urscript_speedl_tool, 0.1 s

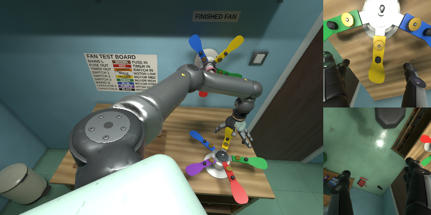R 538 331 -121, 0 100 0, -44 0 90, 126, tips 0 -75 145, 23 74 147, 0 74 147, -23 74 147. L 371 646 470, 3 100 -1, -85 3 52, 126, tips 0 74 145, 23 -101 131, 0 -74 146, -23 -103 129. Base. Head 64 42. Camera 790, 0 67 74, 100 0 0

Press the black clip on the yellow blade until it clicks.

speedl(in_tool([0.000, 0.000, 0.000, 0.00, 0.00, 0.00]), a=5) # right
rq_move(0) # right
set_thumb([0.000, 0.000, 0.000]) # right
set_index([0.000, 0.000, 0.000]) # right
set_middle([0.000, 0.000, 0.000]) # right
set_ring([0.000, 0.000, 0.000]) # right
speedl(in_tool([-0.005, 0.002, 0.000, -0.03, -0.03, -0.04]), a=5) # left
rq_move(20) # left
set_thumb([0.000, -0.035, 0.003]) # left
set_index([0.000, 0.000, 0.000]) # left
set_middle([0.000, 0.036, -0.001]) # left
set_ring([0.000, 0.000, 0.000]) # left
set_base([0.000, 0.000, 0.00])
set_head([0.00, 0.00])
